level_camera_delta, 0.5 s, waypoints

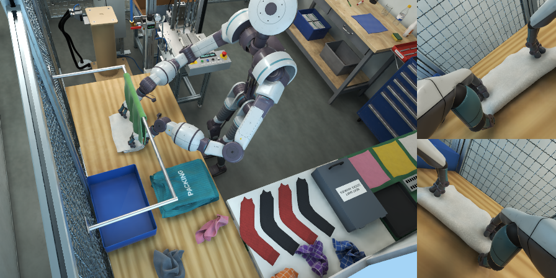R -216 1645 1223, -7 100 -5, -86 -8 -51, 47, tips 22 25 153, 30 92 155, 6 92 154. L -128 1644 1005, -8 100 -2, 96 8 25, 47, tips 21 -24 153, 30 -92 155, 6 -92 154. Base. Camera 1669, 16 82 55, 98 -19 0

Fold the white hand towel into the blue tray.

R500503500501500498495t500502500i501495499m499496501 L500503500501500499496t500497500i500503500m500502501 B500500500
